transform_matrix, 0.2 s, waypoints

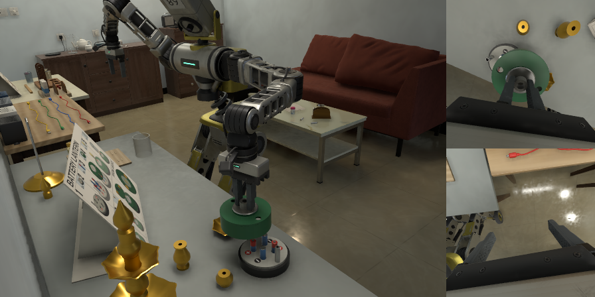R 160 -553 275, 0 0 -100, 0 -100 0, 110. L 415 604 154, 0 0 -100, 16 -99 0, 24. Base. Camera 904 1127 614, -58 -70 -41, -75 66 -6
right matrix: 1.000 0.000 0.002 0.160 0.000 -1.000 -0.001 -0.553 0.002 0.001 -1.000 0.275; gripper: 0.110
left matrix: 0.987 0.163 -0.003 0.415 0.163 -0.987 -0.002 0.604 -0.003 0.002 -1.000 0.154; gripper: 0.024
base: 0.000 0.000 0.000

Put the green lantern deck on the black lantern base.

right matrix: 1.000 0.000 0.002 0.160 0.000 -1.000 -0.001 -0.554 0.002 0.001 -1.000 0.275
left matrix: 0.987 0.163 0.003 0.407 0.163 -0.987 0.009 0.638 0.004 -0.008 -1.000 0.148; gripper: 0.000
